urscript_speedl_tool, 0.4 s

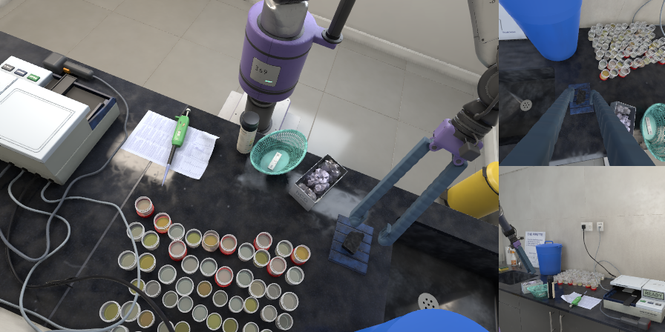R 422 708 255, -23 91 -34, -83 0 56, 55. Camera 828, 13 86 49, 99 -15 0

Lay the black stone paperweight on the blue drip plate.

speedl(in_tool([0.010, 0.000, -0.070, 0.00, 0.00, 0.00]), a=5)
rq_move(181)
